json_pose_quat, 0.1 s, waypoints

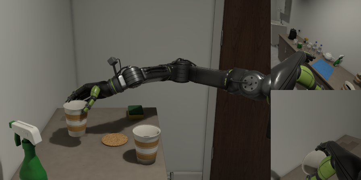R 523 -640 157, 84 -3 -55, -1 -100 4, 78, tips 15 0 125, 21 94 125, 4 94 125, -12 90 122, -28 91 108. L 324 57 378, 26 -81 -52, -96 -25 -10, 96, tips 15 12 123, 21 -106 124, 4 -106 125, -13 -107 122, -28 -104 102. Camera 1075 215 556, -66 -67 -32, -71 70 -1
{"right": {"position": [0.523, -0.640, 0.157], "rotation": [0.018, 0.880, 0.007, 0.475], "gripper": 0.078, "thumb": [0.015, 0.000, 0.125], "index": [0.021, 0.094, 0.125], "middle": [0.004, 0.094, 0.125], "ring": [-0.012, 0.090, 0.122], "little": [-0.028, 0.091, 0.108]}, "left": {"position": [0.324, 0.057, 0.378], "rotation": [0.264, 0.673, -0.555, 0.413], "gripper": 0.096, "thumb": [0.015, 0.012, 0.123], "index": [0.021, -0.106, 0.124], "middle": [0.004, -0.106, 0.125], "ring": [-0.013, -0.107, 0.122], "little": [-0.028, -0.104, 0.102]}}

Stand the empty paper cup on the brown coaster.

{"right": {"position": [0.504, -0.621, 0.156], "rotation": [0.024, 0.880, -0.024, 0.474], "gripper": 0.064, "thumb": [0.015, 0.006, 0.125], "index": [0.021, 0.091, 0.126], "middle": [0.004, 0.092, 0.125], "ring": [-0.012, 0.089, 0.122], "little": [-0.028, 0.091, 0.109]}, "left": {"position": [0.325, 0.058, 0.377], "rotation": [0.264, 0.673, -0.554, 0.413]}}
